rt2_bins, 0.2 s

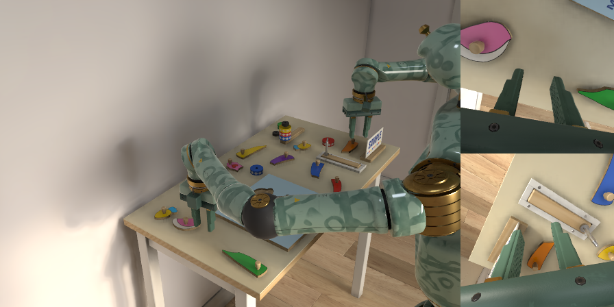R 475 -322 122, 0 0 -100, 74 67 0, 35. L 653 267 50, -1 1 -100, -100 -8 1, 35. Base. Camera -17 1014 826, 53 -69 -49, -80 -60 -3

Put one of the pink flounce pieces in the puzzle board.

0 128 128 128 128 128 128 174 128 128 128 128 128 128 174 133 128 127
